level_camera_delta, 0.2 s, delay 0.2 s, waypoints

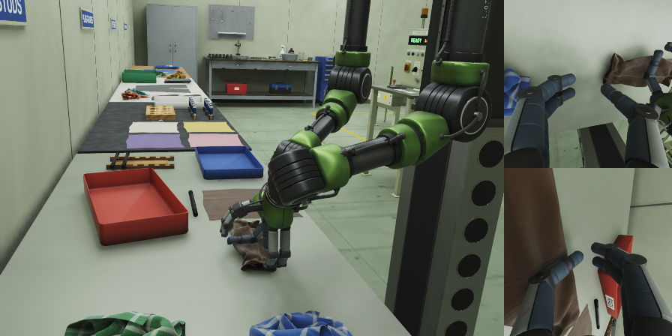R -37 455 966, -81 56 -17, -55 -83 -11, 11, tips 0 -15 145, 12 13 146, -12 13 146. L 52 410 795, -5 97 26, -20 -26 94, 37, tips 0 28 145, 12 -26 147, -12 -26 146. Base. Camera 1316, 1 29 96, 100 -4 0

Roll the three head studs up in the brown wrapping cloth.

R490502499501501501502t500497500i500500500m500500500 L500500500500500500501t500500500i500499500m500501500 B500500500
